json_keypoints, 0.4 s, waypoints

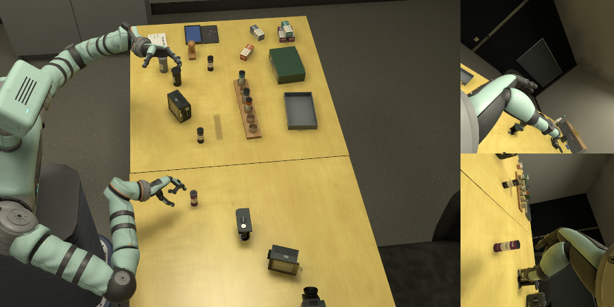R 525 -41 853, 60 -19 -78, 66 66 35, 32, tips 12 9 105, 13 70 106, 5 37 63. L 512 233 1161, 4 -99 16, -100 -3 3, 81, tips 13 10 103, 18 -89 104, 3 -89 105. Camera 565 -933 2258, 8 59 -80, 99 -11 2
{"right": {"points": [453.2, -18.2, 946.8, 508.0, -57.8, 844.3, 542.5, -23.4, 862.6], "thumb": [12.4, 8.8, 104.9], "index": [12.9, 70.3, 105.7], "middle": [5.5, 36.5, 62.6]}, "left": {"points": [506.9, 350.9, 1142.1, 461.3, 230.8, 1162.7, 561.8, 234.3, 1159.9], "thumb": [12.7, 10.3, 103.3], "index": [17.8, -89.0, 104.3], "middle": [3.4, -89.5, 105.3]}}

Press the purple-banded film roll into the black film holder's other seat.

{"right": {"points": [435.0, 52.0, 887.1, 510.5, -10.4, 813.0, 534.6, 35.6, 817.2], "thumb": [12.4, 9.1, 104.8], "index": [12.9, 69.9, 105.7], "middle": [5.5, 36.6, 62.2]}, "left": {"points": [507.0, 351.0, 1141.9, 461.4, 230.9, 1162.5, 561.9, 234.4, 1159.7]}}
